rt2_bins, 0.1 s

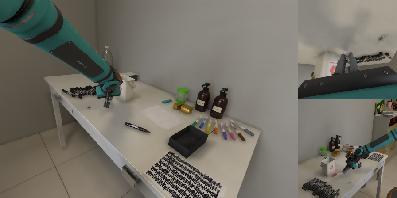R 738 -101 51, 67 15 -72, -33 94 -11, 13. Camera 22 -279 387, 91 -6 -40, -1 -99 11

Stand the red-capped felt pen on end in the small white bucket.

0 130 127 140 107 130 143 255
